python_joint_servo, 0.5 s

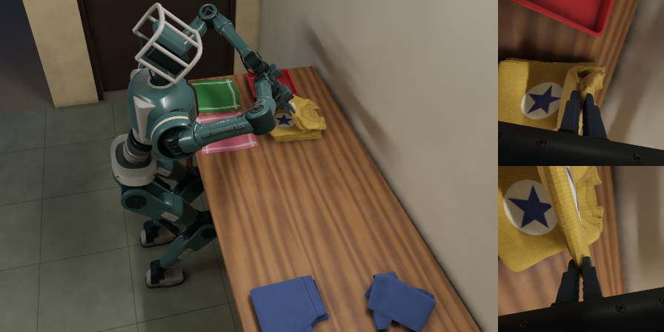R joints 116 21 -108 103 -109 71 -2, 544 -48 153, 64 -1 -77, 77 -1 64, 7. L joints 120 32 -114 108 -108 66 172, 547 111 152, 63 0 -77, 77 0 63, 7. Torso joints 254. Base. Camera -85 -1481 1384, 22 67 -71, 96 -26 5
right.servo_j([2.024, 0.375, -1.893, 1.799, -1.894, 1.245, -0.043])
right.gripper.move(0.007)
left.servo_j([2.088, 0.555, -1.985, 1.892, -1.891, 1.152, 3.005])
left.gripper.move(0.007)
torso.move(0.254)
base.move(0.000, 0.000, 0.000)

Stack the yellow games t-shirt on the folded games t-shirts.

right.servo_j([1.975, 0.380, -1.939, 1.932, -1.974, 1.254, 0.104])
right.gripper.move(0.005)
left.servo_j([1.703, 0.649, -1.648, 2.028, -2.130, 1.425, 3.010])
left.gripper.move(0.005)
torso.move(0.255)
